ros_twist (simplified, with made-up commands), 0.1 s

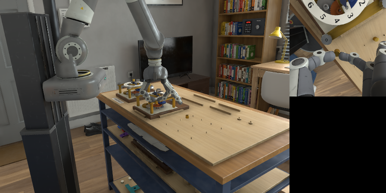R 402 98 112, 1 1 -100, 100 -8 1, 7, tips 0 -18 158, 30 109 170, 0 12 160, -30 110 169. Base. Camera 357 -942 461, -1 95 -30, 100 -1 -5

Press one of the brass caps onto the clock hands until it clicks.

twist: {linear: {x: -0.004, y: 0.216, z: 0.087}, angular: {x: -0.01, y: 0.03, z: -1.31}}
gripper: {position: 0.000}
thumb: {thumb_x: 0.000, thumb_y: 0.000, thumb_z: 0.000}
index: {index_x: 0.000, index_y: 0.000, index_z: 0.000}
middle: {middle_x: 0.000, middle_y: -0.010, middle_z: -0.005}
ring: {ring_x: 0.000, ring_y: 0.000, ring_z: 0.000}
cmd_vel: {linear: {x: 0.000, y: 0.000}, angular: {z: 0.00}}
